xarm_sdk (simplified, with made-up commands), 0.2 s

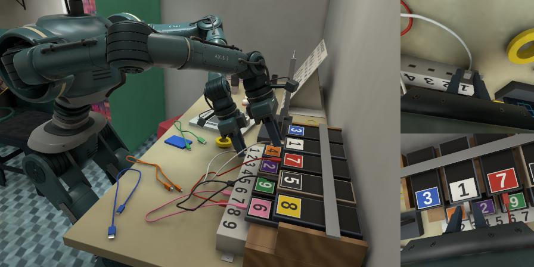R 640 -44 140, 43 -1 -90, -1 -100 0, 24. L 537 37 42, 42 0 -91, 0 100 0, 28. Base. Camera 660 -769 503, -28 85 -45, 95 31 1
right.set_servo_cartesian([640.4, -44.4, 139.9, 179.9, -25.3, -0.5])
right.set_gripper_position(188)
left.set_servo_cartesian([536.9, 36.6, 41.8, -179.8, 24.6, -179.8])
left.set_gripper_position(215)
base.move(0.0, 0.0, 0.0)

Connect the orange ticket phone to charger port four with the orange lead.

right.set_servo_cartesian([639.8, -44.0, 146.8, 179.8, -25.2, -0.5])
left.set_servo_cartesian([530.8, 33.6, 58.1, -179.7, 24.6, -180.5])
left.set_gripper_position(184)
base.move(-0.1, 0.0, 0.0)
